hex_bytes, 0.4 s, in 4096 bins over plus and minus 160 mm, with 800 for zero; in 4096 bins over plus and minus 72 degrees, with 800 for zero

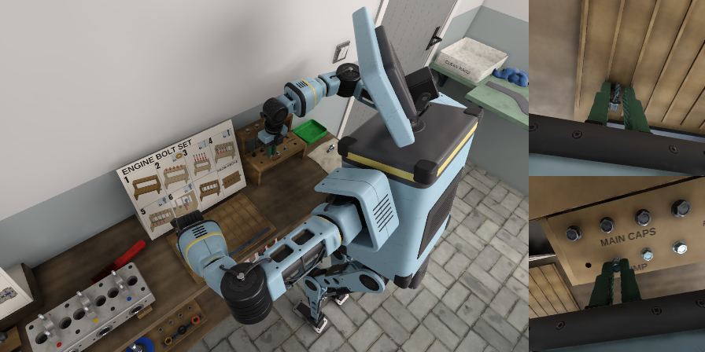R 85 874 869, 0 100 -1, 77 1 64, 11. L -157 978 461, 1 100 1, 77 -1 64, 18. Base. Camera 1002, 5 76 65, 100 -7 0

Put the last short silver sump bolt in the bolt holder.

8028018C2800800800FFF800800800800800800FFF800800800
